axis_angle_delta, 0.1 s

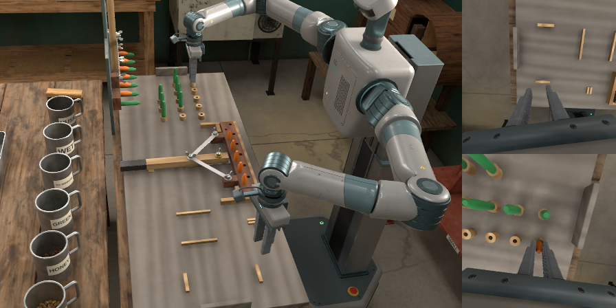R 541 -514 56, 0 0 -100, 0 -100 0, 15. L 517 513 181, 0 -1 -100, 19 -98 1, 34. Base. Camera 861 1321 1204, -21 -74 -64, -97 21 8

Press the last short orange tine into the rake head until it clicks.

right position: -0.1 0.5 4.1; gripper: 0.0
left position: 0.0 0.0 0.0
base: 0.0 0.0 0.0
